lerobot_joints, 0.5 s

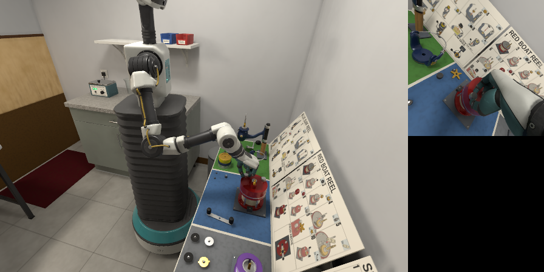R joints 8 28 105 29 -74 1, 482 -352 135, 0 0 -100, 99 11 0, 6, tips 13 32 123, 15 62 125, 7 44 69, -10 40 61, -21 40 55. Torso joints 425. Base. Camera 334 -1015 712, -6 86 -51, 100 8 2
{"j1.pos": 8.0, "j2.pos": 27.6, "j3.pos": 104.5, "j4.pos": 28.8, "j5.pos": -73.8, "j6.pos": 0.9, "grip.pos": 6, "thumb_x.pos": 13.4, "thumb_y.pos": 32.2, "thumb_z.pos": 123.3, "index_x.pos": 15.3, "index_y.pos": 62.3, "index_z.pos": 124.9, "middle_x.pos": 6.7, "middle_y.pos": 43.6, "middle_z.pos": 68.7, "ring_x.pos": -9.6, "ring_y.pos": 40.1, "ring_z.pos": 61.1, "little_x.pos": -20.7, "little_y.pos": 39.5, "little_z.pos": 55.0, "t1.pos": 425.3, "forward.pos": 0.0, "left.pos": 0.0, "turn_left.pos": 0.0}

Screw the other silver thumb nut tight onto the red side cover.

{"j1.pos": 15.3, "j2.pos": 6.1, "j3.pos": 95.1, "j4.pos": -23.8, "j5.pos": -87.6, "j6.pos": 51.2, "grip.pos": 0, "thumb_x.pos": 17.4, "thumb_y.pos": 46.2, "thumb_z.pos": 119.3, "index_x.pos": 17.5, "index_y.pos": 46.5, "index_z.pos": 119.6, "middle_x.pos": 6.8, "middle_y.pos": 43.7, "middle_z.pos": 63.5, "ring_x.pos": -9.6, "ring_y.pos": 41.0, "ring_z.pos": 57.4, "little_x.pos": -21.1, "little_y.pos": 40.8, "little_z.pos": 51.4, "t1.pos": 425.3, "forward.pos": -0.1, "left.pos": 0.0, "turn_left.pos": 0.0}
